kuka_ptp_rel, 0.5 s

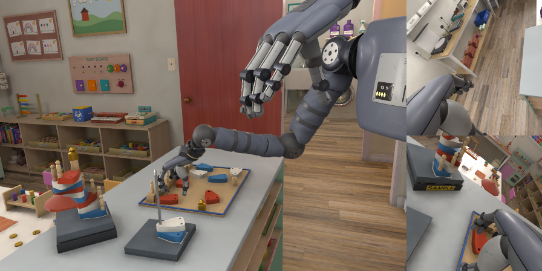R joints 13 23 3 93 -1 -76 44, 556 -434 85, 7 1 -100, 71 -70 4, 62, tips 15 8 124, 23 85 125, 7 86 125, -10 40 66, -22 39 60. L joints 97 47 -67 114 72 -98 61, 519 178 466, 0 0 -100, -100 0 0, 96, tips 15 12 123, 21 -106 124, 4 -106 125, -13 -107 122, -28 -104 102. Torso joints 794. Base. Camera 760 546 541, -30 -92 -26, -95 32 -5

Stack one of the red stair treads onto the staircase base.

R: PTP_REL {A1 2.83, A2 -4.74, A3 3.99, A4 -3.23, A5 -10.81, A6 -5.12, A7 14.41}
R: GRIP(61.9)
